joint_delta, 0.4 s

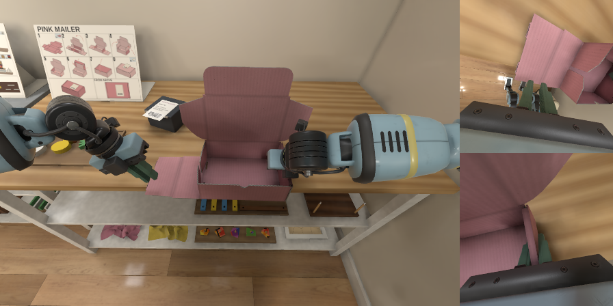R joints 121 37 -110 113 -129 69 -90, 560 -153 27, 53 -1 -85, -3 -100 -1, 9. L joints 121 57 -99 110 -79 64 -124, 489 211 69, 4 -37 -93, 10 -92 38, 14. Torso joints 383. Base. Head 0 47. Camera 200 1 466, 68 0 -73, 0 -100 0

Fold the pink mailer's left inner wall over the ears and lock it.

R488502490496469493510491 L383589526404654458317500 B500500500 E500500
